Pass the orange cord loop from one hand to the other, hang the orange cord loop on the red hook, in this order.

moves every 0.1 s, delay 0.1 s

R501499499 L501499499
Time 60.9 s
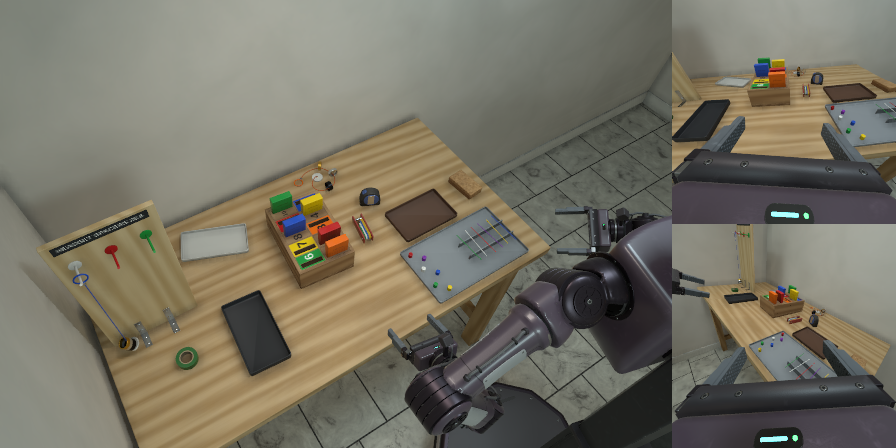C554 R663793462407530521515479597110e786731417 L556809400458533584591514540110e550725324

B502501502
B507505508
B514510517
B521514525
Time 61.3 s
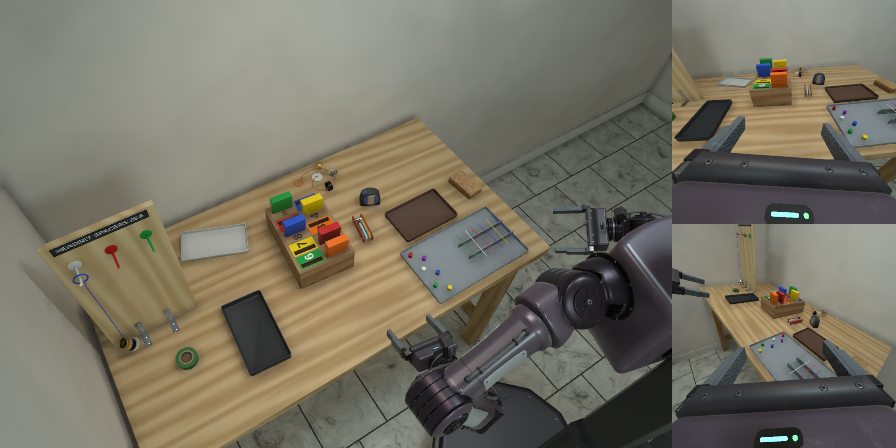C554 R659792463406530518512479597110e781731422 L553808399456533583590514542110e548725323

L496502502 B527519532
R496501502 B533524539
B538528546
B543531552
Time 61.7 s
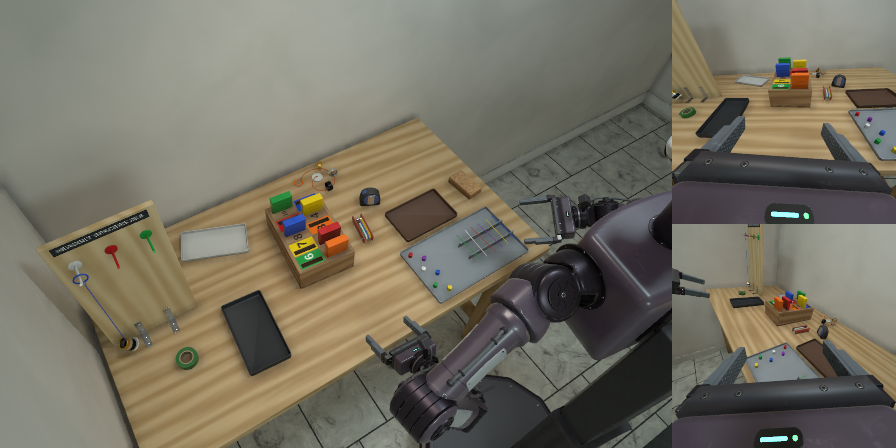C554 R633792472405530507501479598110e759731446 L535808396446533577584514552110e540725319

B547534556
B550537560
B552539564
B554541567
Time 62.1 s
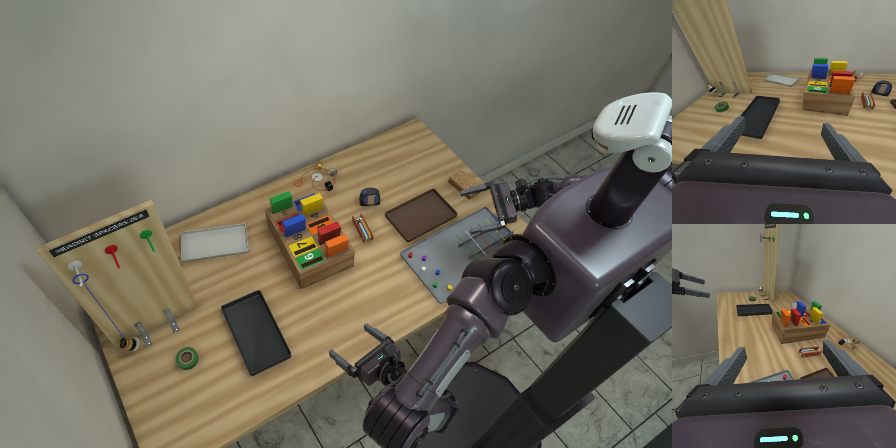C554 R591793480405530489483479596110e720731476 L509808386433533566573514567110e527725312

B555541568
B555541567
B554541567
B553540565
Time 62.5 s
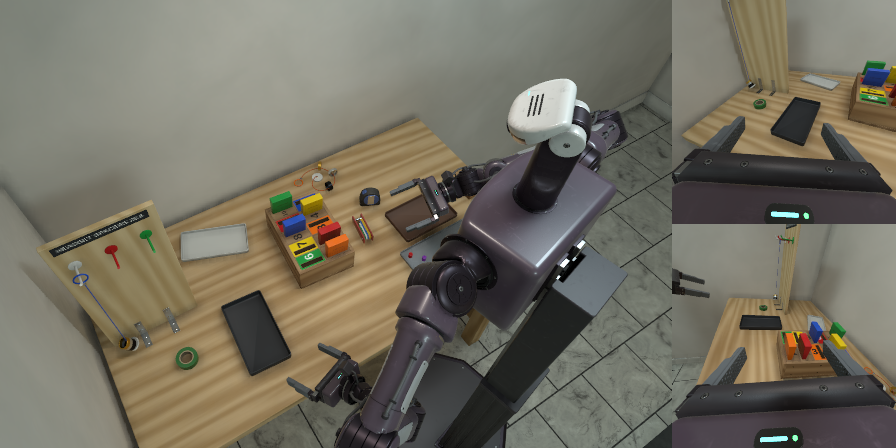C554 R542793478410530470463479590110e670731502 L482809370421533551557514581110e516725301

B551538562
B548536558
B544533554
B540529549
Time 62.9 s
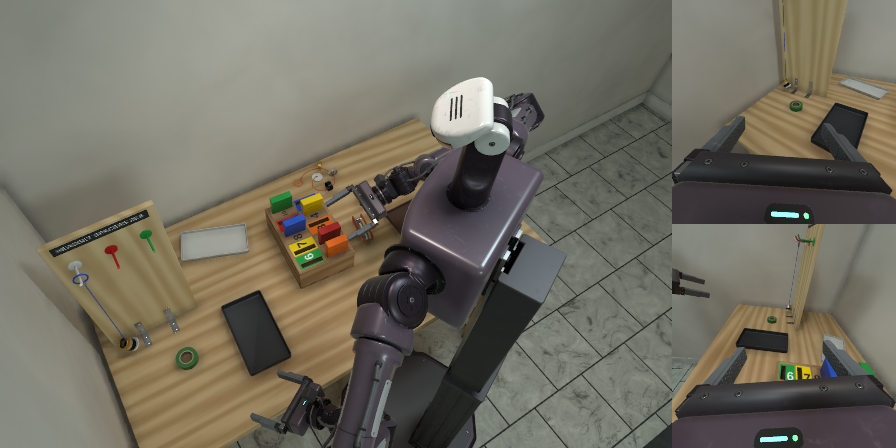C554 R501793468417530454447479582110e623730515 L461809350413533536542514590110e507725289

B535525543
B530521535
B524516528
B517511520
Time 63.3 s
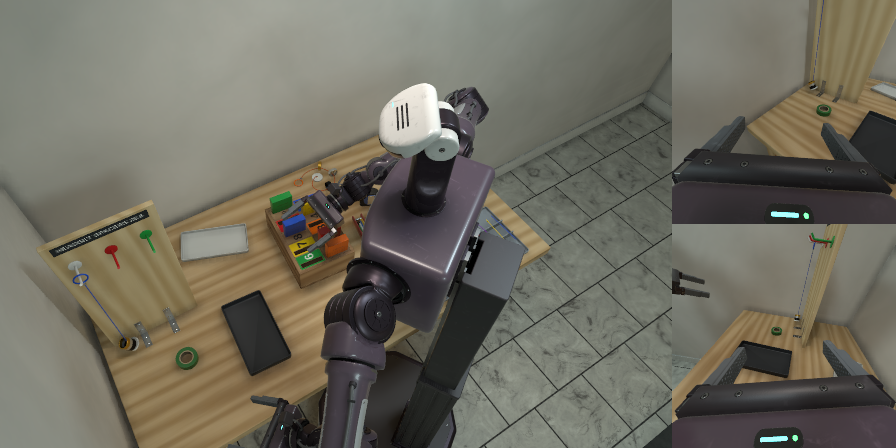C554 R476793458422530445438479576110e592730519 L450809337409533525531514594110e503725281

B510507512
hold
hold
hold
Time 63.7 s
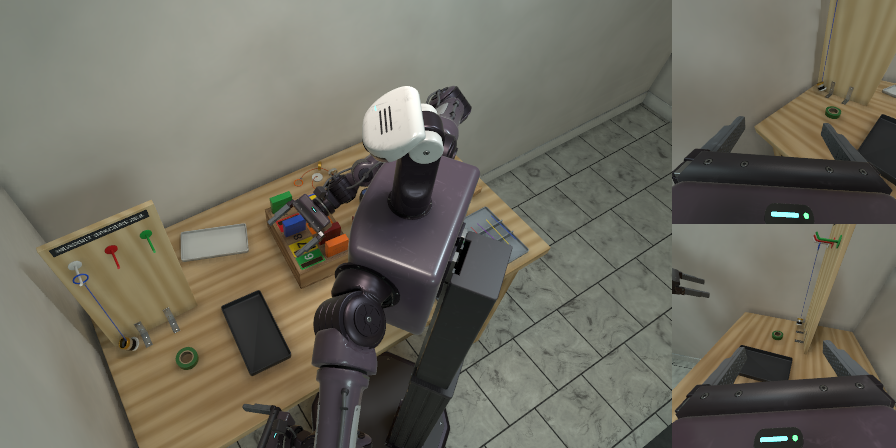C554 R473792456423530443437479574110e587730519 L449809334409533524529514595110e503725280

hold
hold
hold
hold
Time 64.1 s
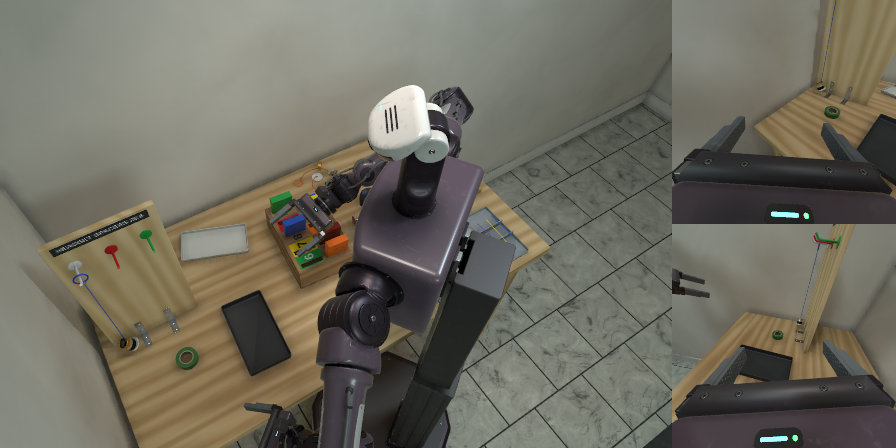C554 R473793456423530443437479574110e586731519 L449809334409533524529514595110e503725280

hold
hold
hold
R501499503500501500460
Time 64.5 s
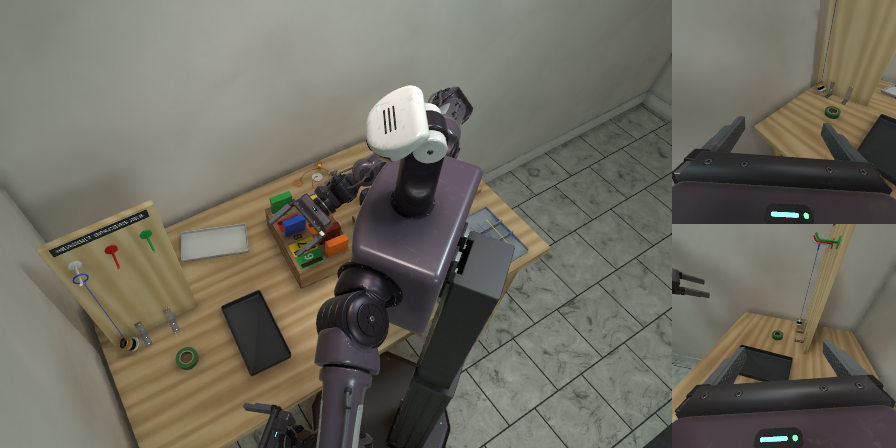C554 R473792456423530443437479574110e586731519 L449809334409533524529514595110e503725280

R500499506499503499460
R501500511499506497460
R502500517498508496500
R501499523497511495460
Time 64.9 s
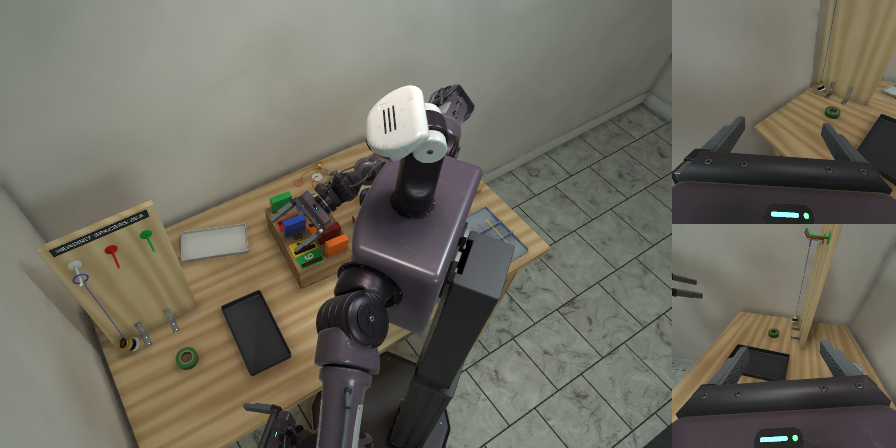C554 R473792461420532449442483580087e588728520 L449809334409533524529514595110e503725280

R501500529497514494468
R501500536497517492500
R501499542496520491500
R501499548495522490500
